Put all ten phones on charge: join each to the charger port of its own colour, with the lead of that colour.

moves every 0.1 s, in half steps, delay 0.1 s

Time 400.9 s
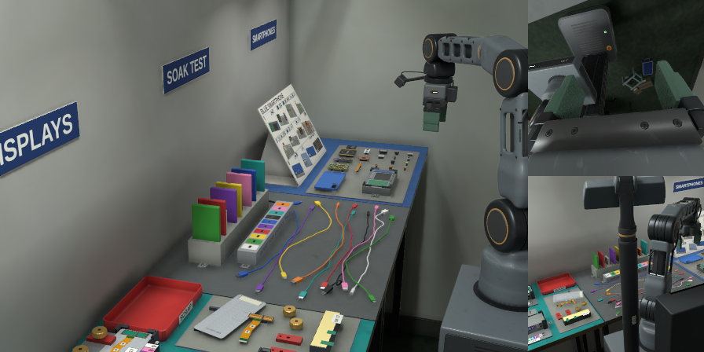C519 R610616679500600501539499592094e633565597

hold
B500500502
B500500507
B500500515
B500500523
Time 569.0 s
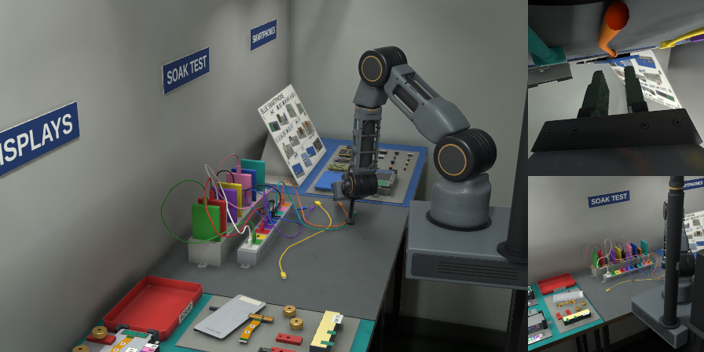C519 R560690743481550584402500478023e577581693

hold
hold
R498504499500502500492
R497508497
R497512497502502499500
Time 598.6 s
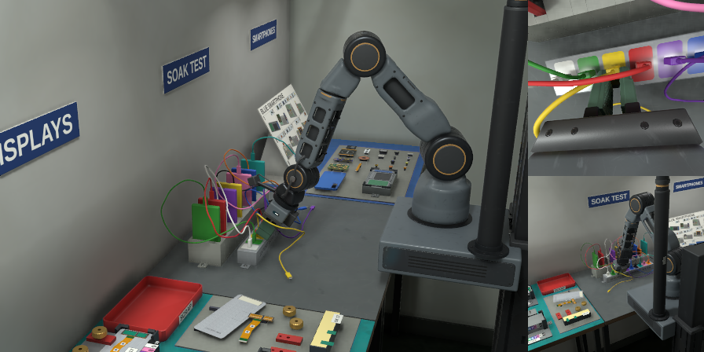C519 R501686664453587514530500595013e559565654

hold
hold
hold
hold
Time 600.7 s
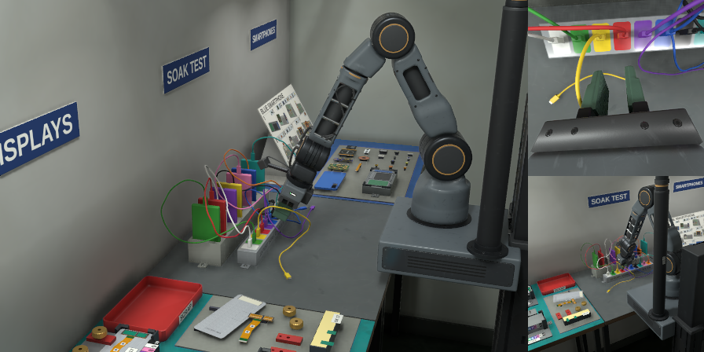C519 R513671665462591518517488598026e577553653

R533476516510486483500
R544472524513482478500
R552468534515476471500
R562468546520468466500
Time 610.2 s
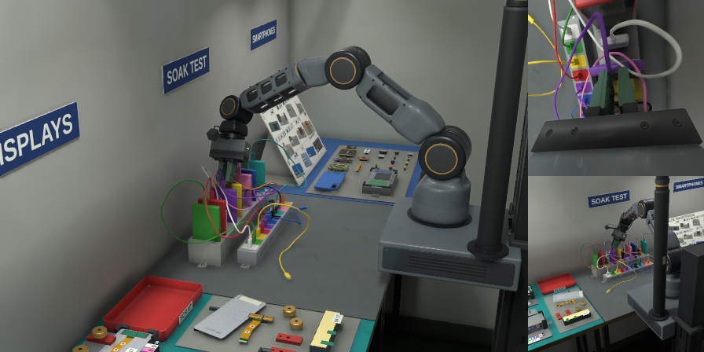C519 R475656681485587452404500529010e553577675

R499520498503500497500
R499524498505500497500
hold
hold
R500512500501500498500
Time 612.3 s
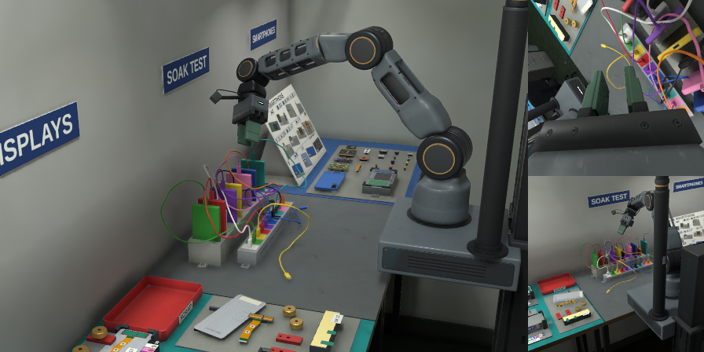C519 R492628679495577436454555570027e567563673

R537496445485542452500
R534502441485540452500
R532508440487540452500
R532516440488540449500
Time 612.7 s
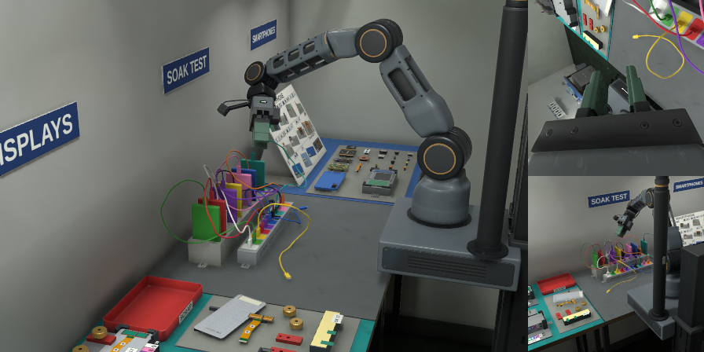C519 R500627667500571429500571571027e572558668

R529522438488540449500
R525530437488540449500
R524538436490538447500
R522546436492536446500
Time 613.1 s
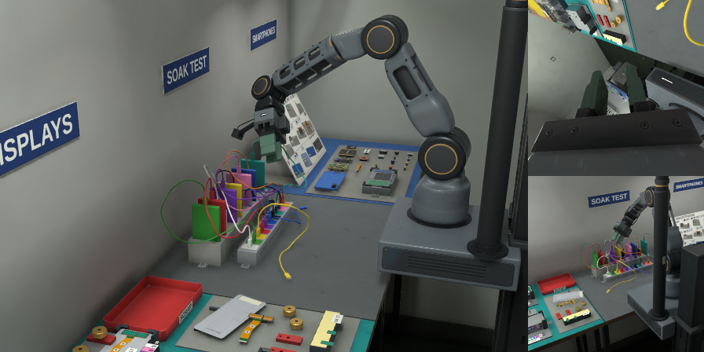C519 R507633653503564423548566558027e573557664

R520554437492536448500
R519564439494536448500
R517574441494536448500
R515586446494534448500
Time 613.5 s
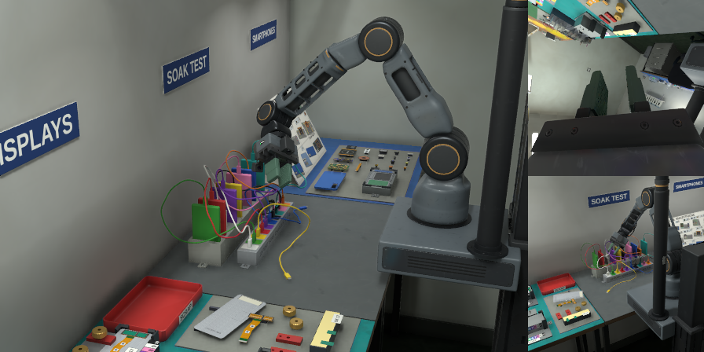C519 R512646639506559419583541537027e567559662

R512596451495532450500
R507606457496528453500
R505614465497524459500
R504614476500516475500
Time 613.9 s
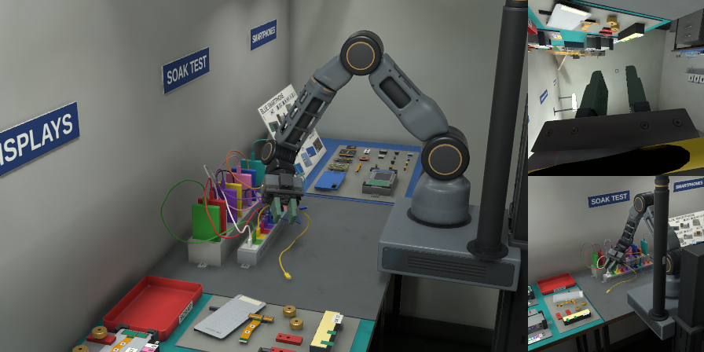C519 R514668629508554416599508514027e553572661

R504606484501508489500
R502580493
R501554498
R500526500
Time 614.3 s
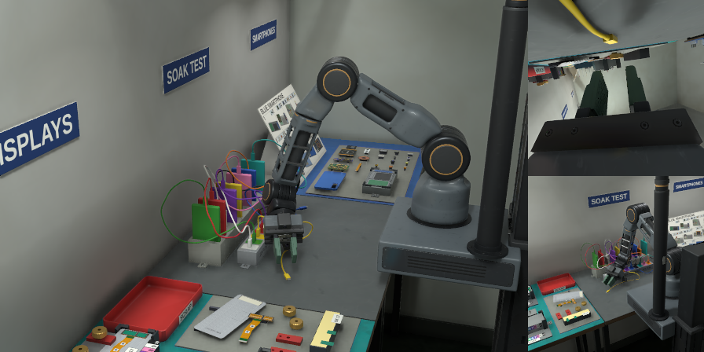C519 R515688626508553416600499509027e544584662

hold
hold
hold
hold
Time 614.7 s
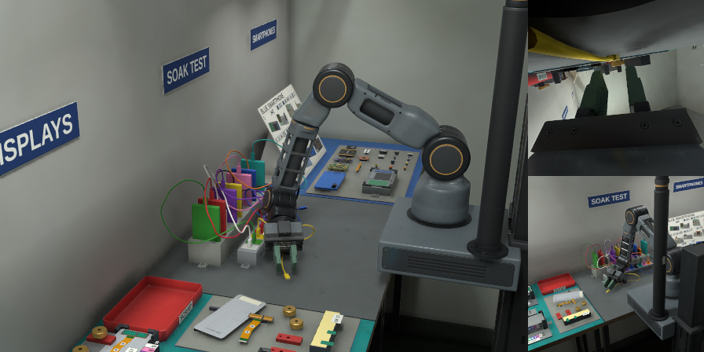C519 R515690626508553416600499509027e544585662

R501504498500508500491
R501508496498516501500
R501512498498512501500
R500514500
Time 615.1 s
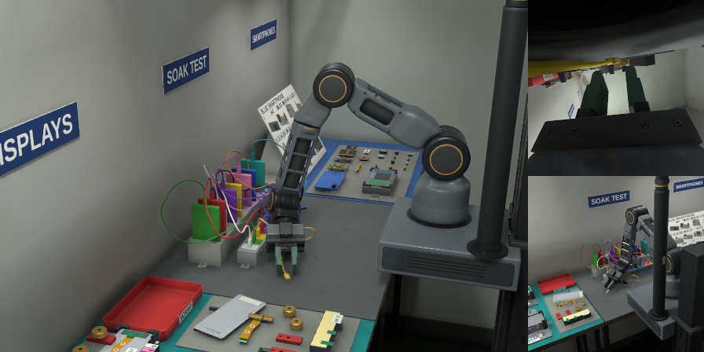C519 R516692625502553415600500502018e543586662

R500514500
R500510500
R500506500
hold
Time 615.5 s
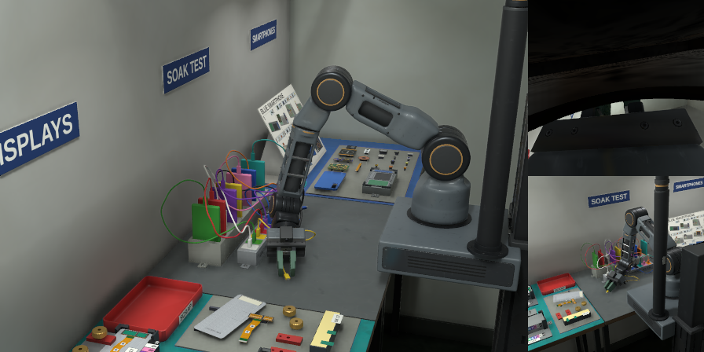C519 R516694625502552415600500502018e542587663

hold
R500502500502500501482
hold
hold
R500502500500500500500
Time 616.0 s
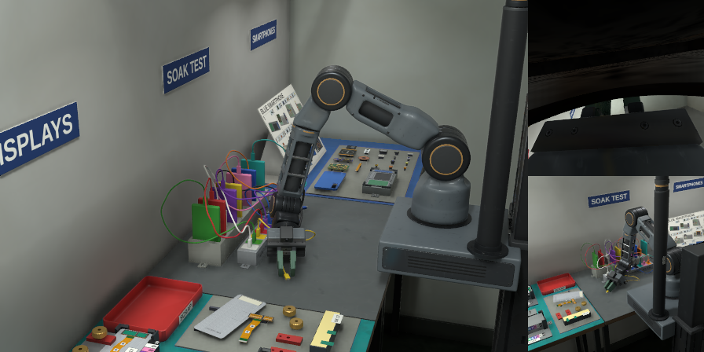C519 R516694625501553415600500502014e543587662

hold
hold
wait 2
R504478499501498502500
R510450499502494508500
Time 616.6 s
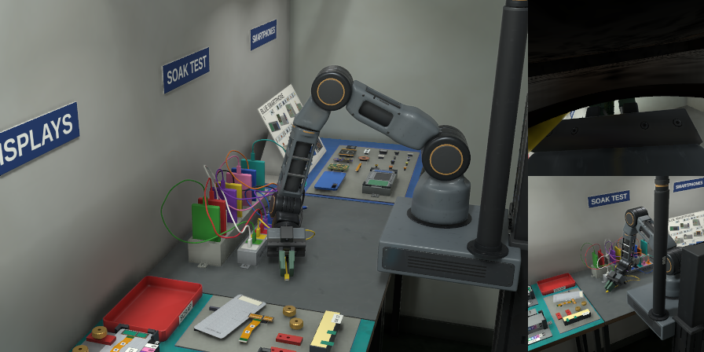C519 R516694625501553415600500502010e543585662

R518420504504480522500
R518402512505466534500
R511398524506458540500
R502400532508454544500
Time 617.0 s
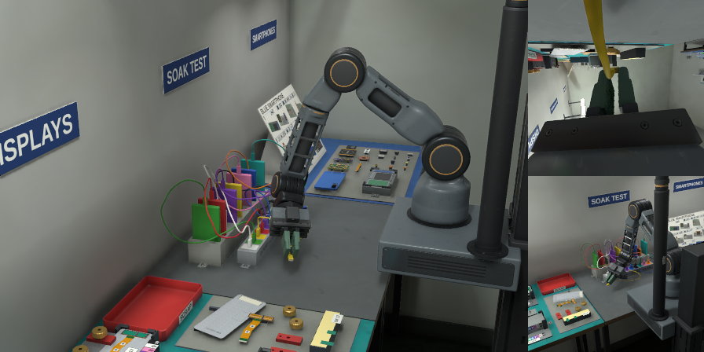C519 R519675627506556418596519520010e555569661

R494410539508452545500
R490418546508452545500
R482426550506454546500
R479432553506454546500
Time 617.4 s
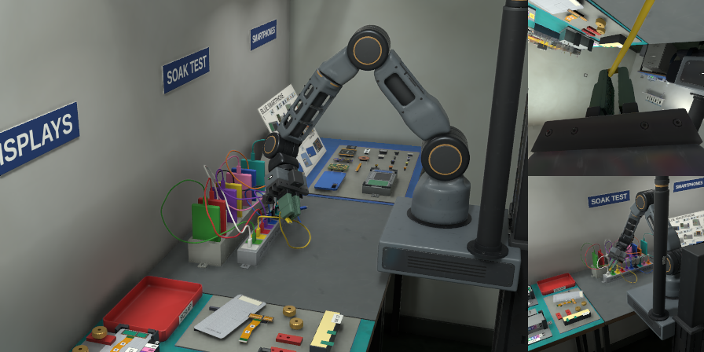C519 R517656636513564424572546552010e566560661

R474440557508452545500
R470446558509454547500
R467450561509454547500
R467456561508454545500
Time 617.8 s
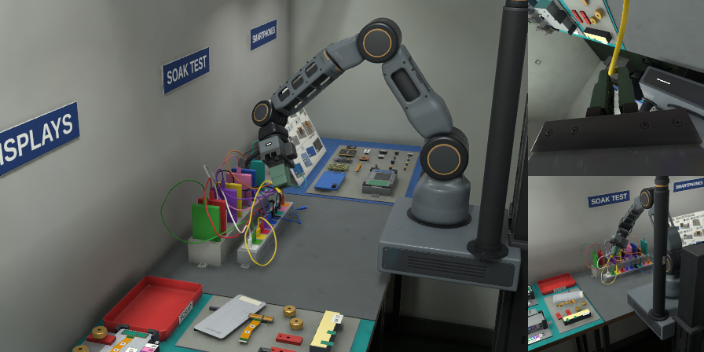C519 R510643649514573433529562573010e570558662

R461462562509454547500
R459468563507454548500
R459474563506454546500
R455480564509454547500
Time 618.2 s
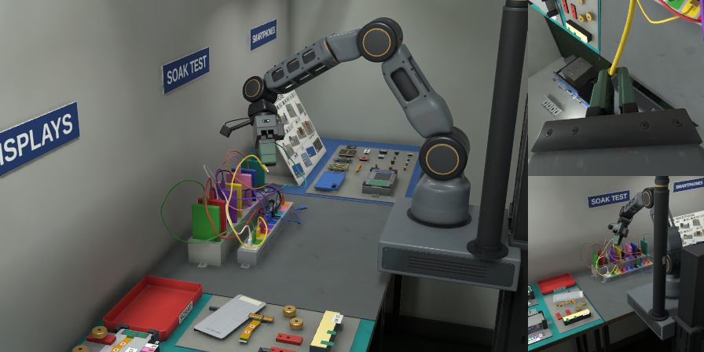C519 R502635662510580441479559578010e569559666

R453488562509454547500
R453494562509454547500
R452502560509454547500
R453512558507454548500
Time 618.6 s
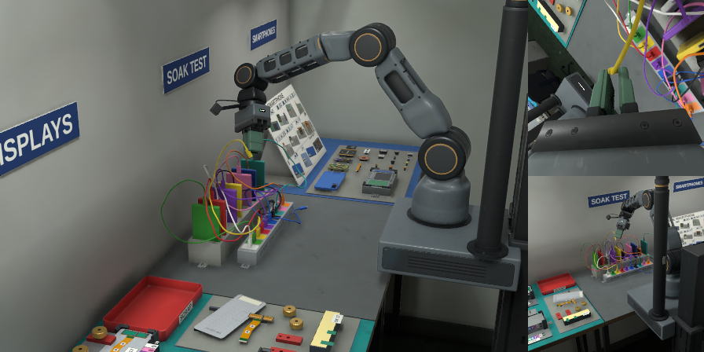C519 R491632676500585448435540565010e565564671

R452526554507454548500
R455540549508456545500
R461560541506464540500
R471576531504472530500
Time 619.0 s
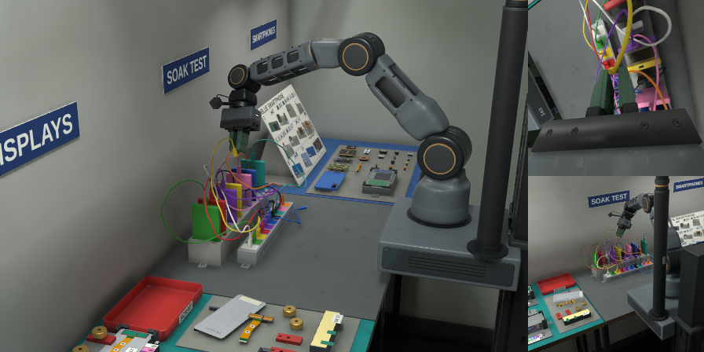C519 R481639687488586450408510539010e559572677

R484570517502486516500
R493552506
R501526502
R500508500
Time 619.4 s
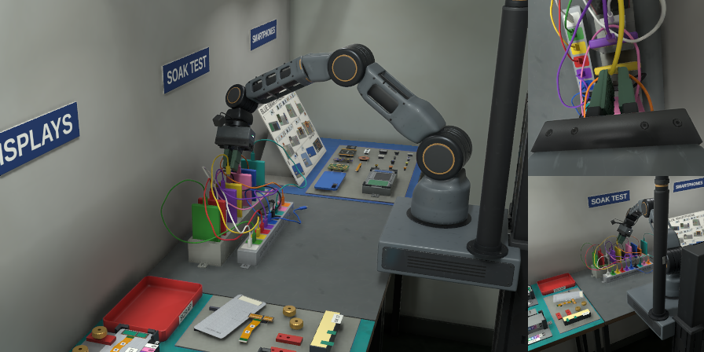C519 R478652691484585449405500530010e555577679

hold
hold
hold
hold
R500510500
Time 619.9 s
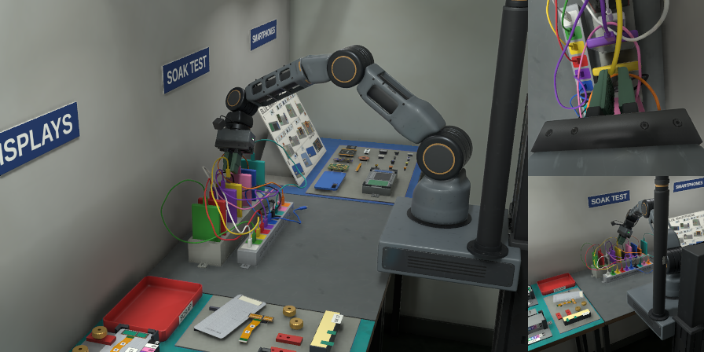C519 R478653691484585449405500530010e555577679

R501518502
R501518502
R500514500
R500512500
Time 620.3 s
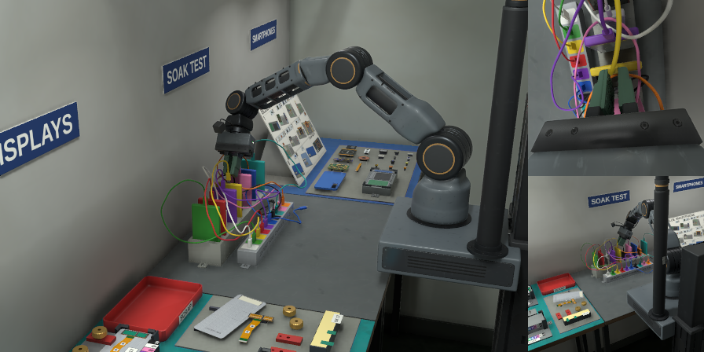C519 R478656691484585449405500530010e554578680

R500514500501500498500
R500518500
R499520498
hold
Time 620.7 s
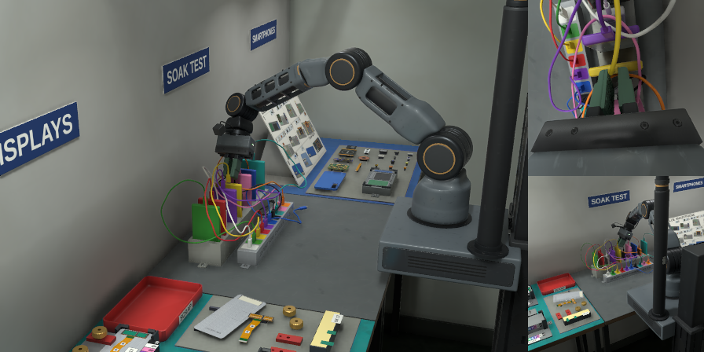C519 R478657691484585449405500530010e554579680

R500516500503500497500
hold
hold
hold
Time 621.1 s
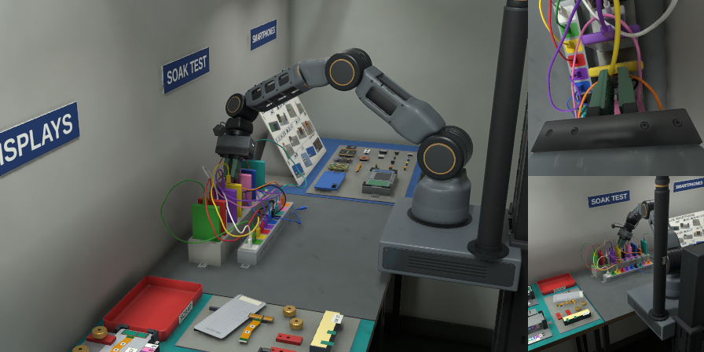C519 R478657691484585450404500530010e554579680

R500508500502500499500
R500502500500500500510
R500500500500500500506
hold
hold
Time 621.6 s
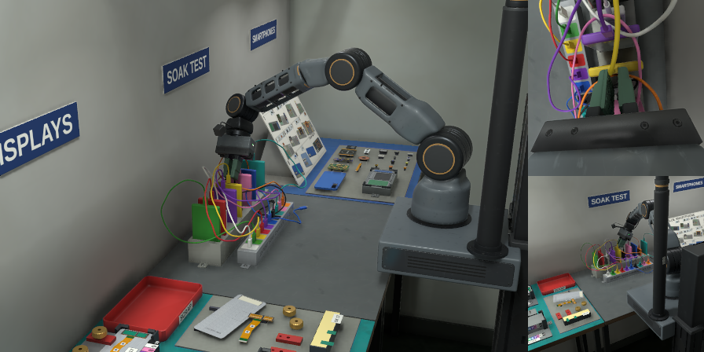C519 R478657691484585449404500530010e554579680

hold
hold
R501496502
R505480511
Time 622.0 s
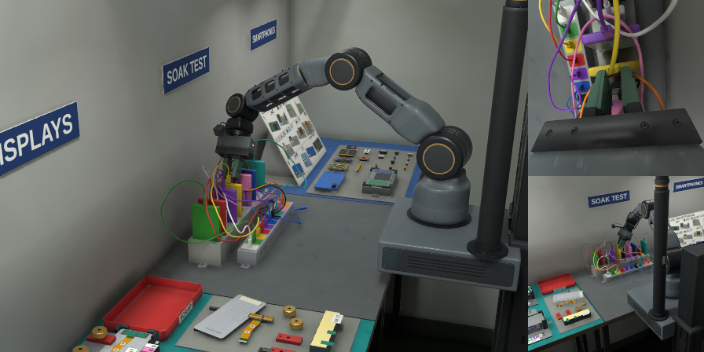C519 R478657691484585450404500530016e554579680

R511458524
R520432542
R531414556
R546410564
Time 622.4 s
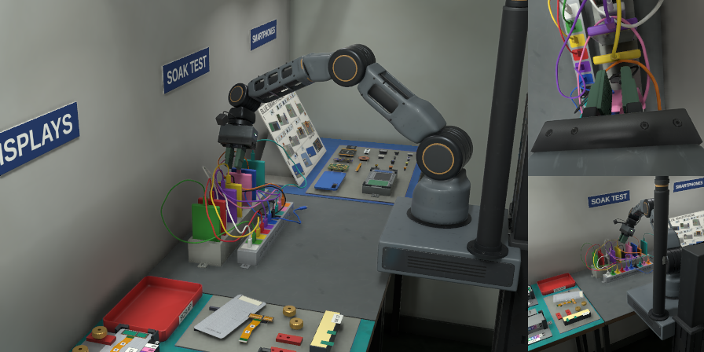C519 R482643700484585450405500530016e559575682

R557416567500500500511
R572434568
R588456566
R601486560501502498500
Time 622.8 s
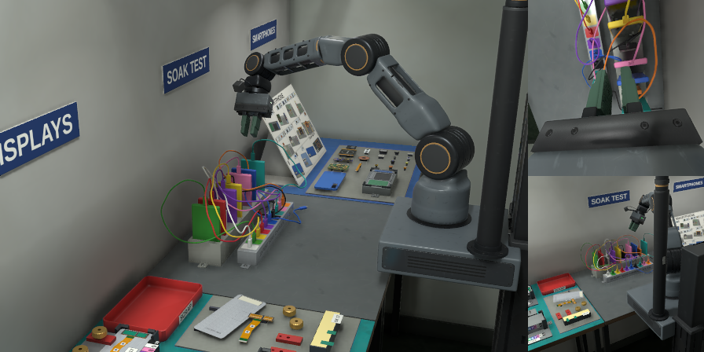C519 R495629713484585450405499530019e569568686

R605512553502506493500
R605536542509516487500
R602556535517528479500
R597572528522534475500
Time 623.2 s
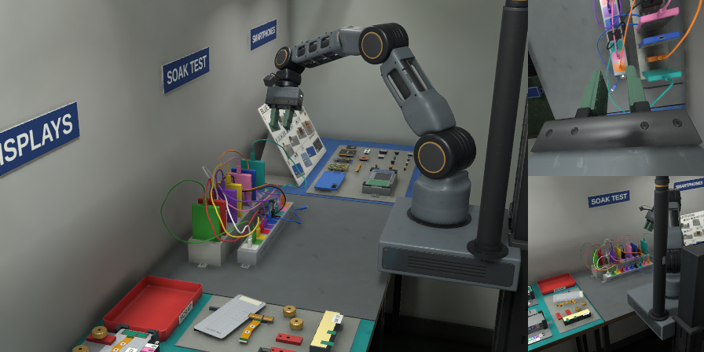C519 R518633724485588455408504539027e580561686

R589582522524534475500
R579592518524536475500
R573600516527536476500
R560608515527534478500
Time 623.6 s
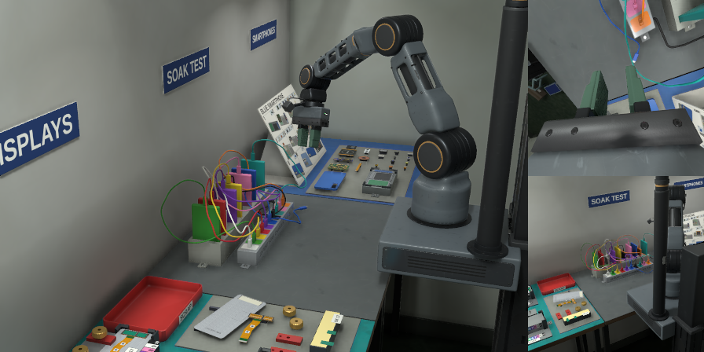C519 R537652729492597475423510563027e585558684

R543614515526534481500
R523618517524532483500
R503618518523528486500
R473606522518522491500
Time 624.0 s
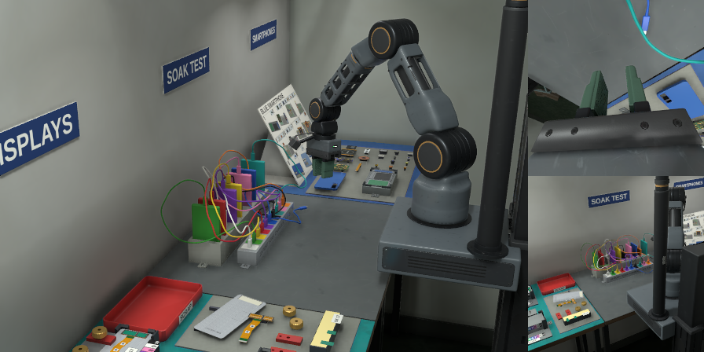C519 R545676733501600494442505581027e578565691

R452588523515518494500
R451560519
R460534513
R479514506
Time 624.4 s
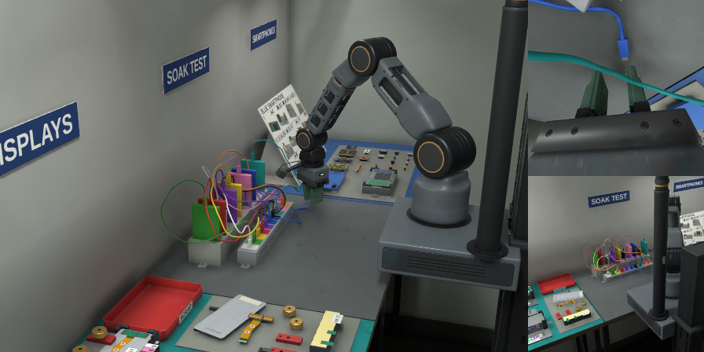C519 R536693737505600502450501587027e569577696

R492504502
hold
hold
R498504501500500500491
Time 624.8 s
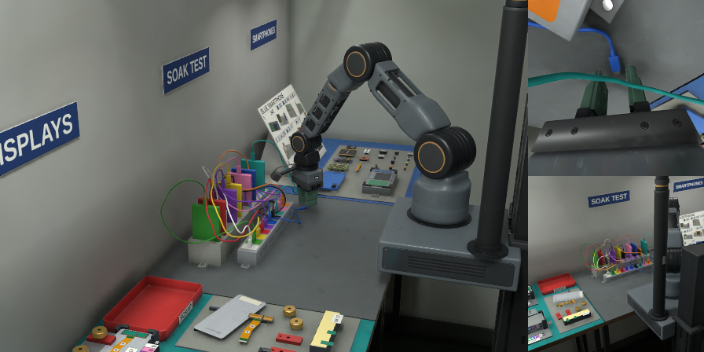C519 R534694738505600502450500587027e568578697

R497510503
R499514502
R500514500
R500512500
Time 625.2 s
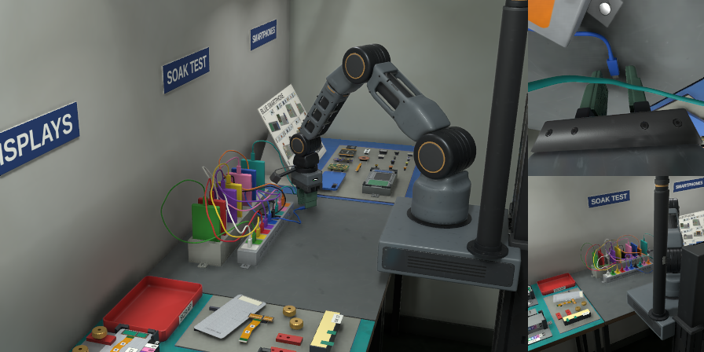C519 R534696738505600502450500587019e567580698

R500510500
R500506500
hold
R500502500500500500482
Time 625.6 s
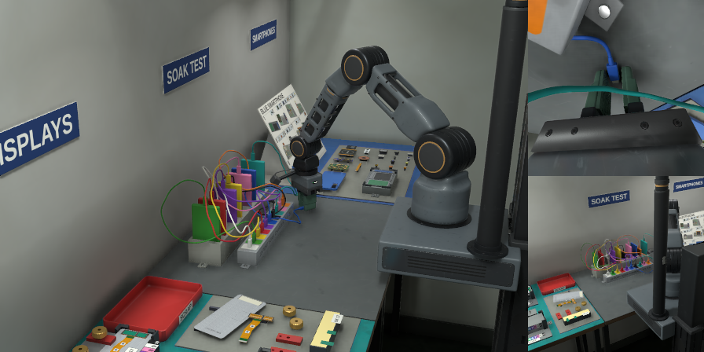C519 R534697738505600502450500587018e567580698

hold
hold
hold
hold
hold
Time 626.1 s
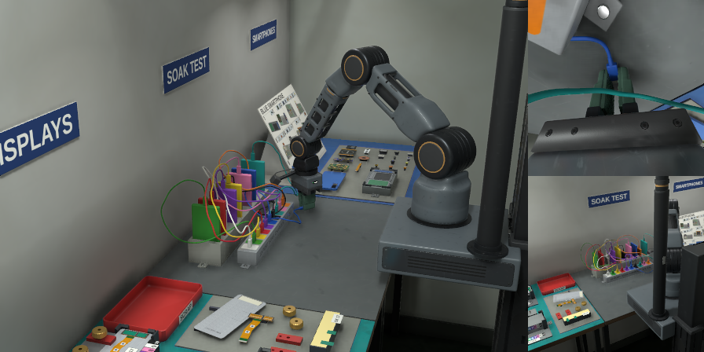C519 R534697738504600503450500587010e567580698

R504494499500496500500
R510486497500490500500
R516482498500482500500
R522484496500476500500
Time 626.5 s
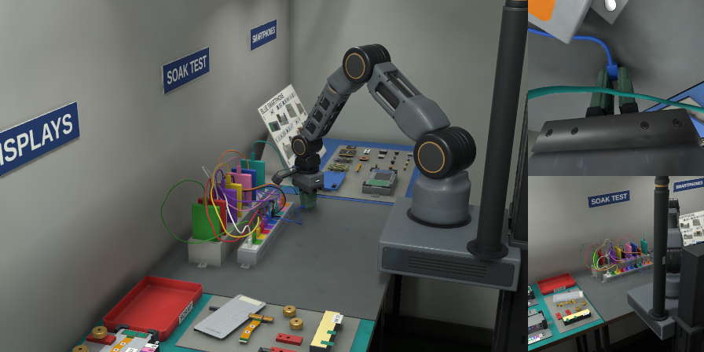C519 R536695738504600503444500583010e568578697

R527488493500470500500
R531492492500464500500
R533496491500460500500
R535498491500460500500
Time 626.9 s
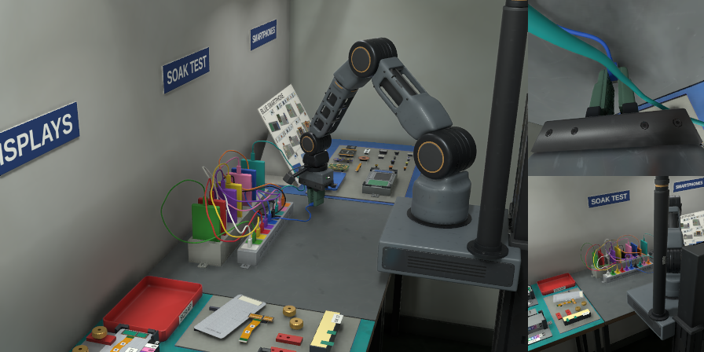C519 R542693736503600504424500565010e572574696

R533502491500462500500
R531506492500464500500
R527510493499468498500
R523512492500472500500
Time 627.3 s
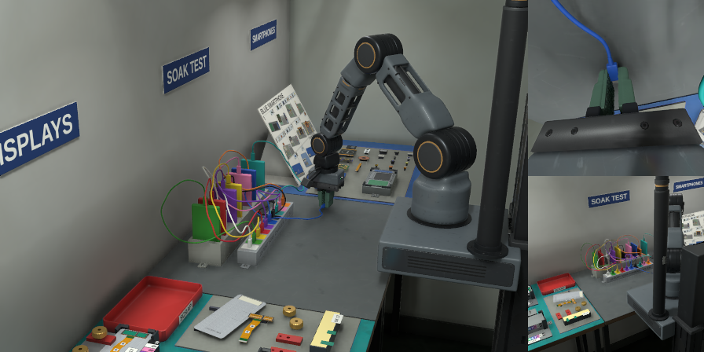C519 R549694734502600505409500542010e575572697

R517516493500478500500
R512516497500486500512
R506510498
hold
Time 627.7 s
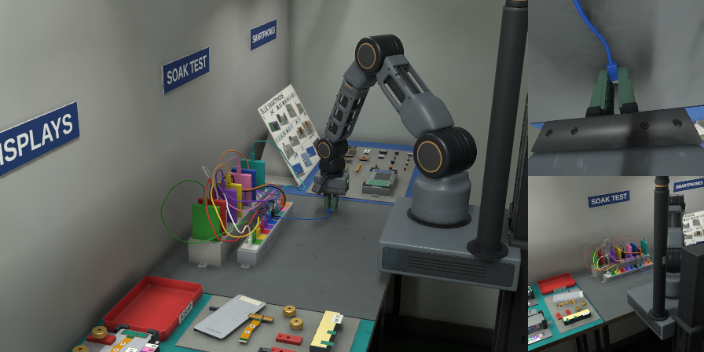C519 R552697733502600505405500531015e575573698

hold
hold
hold
hold
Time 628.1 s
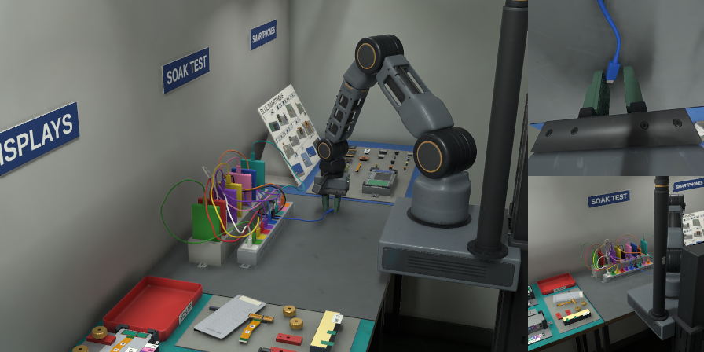C519 R552697733502600505405500532022e575573698

hold
hold
R500478500506500498500
R500454500513500494500
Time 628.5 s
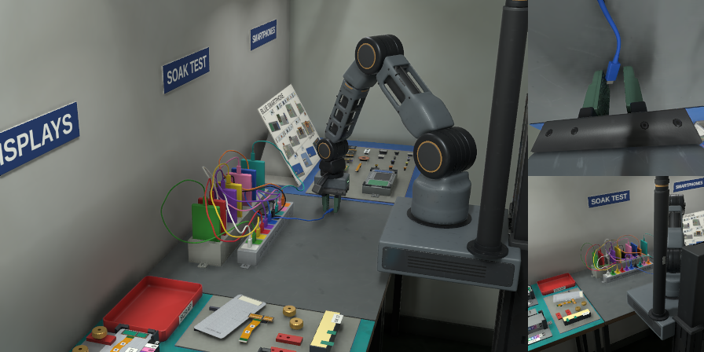C519 R552695734502600506405500532022e576571697

R501440498523500492500
R501440498532500489500
R501446498536500486500
R501456496538500486505
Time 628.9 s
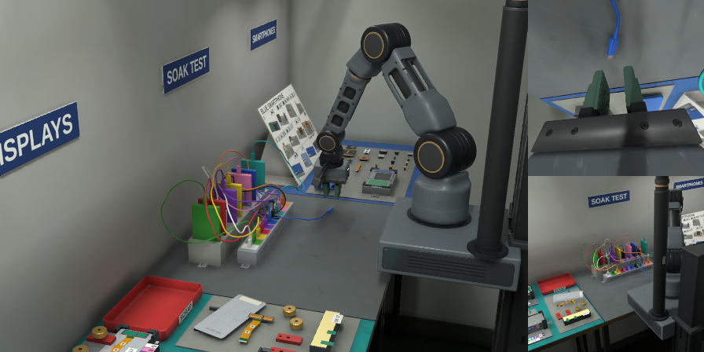C519 R552683733509596527405500531022e578563686

R499468496543502484500
R498476494547502483500
R496490493553500482500
R496506493559500480500
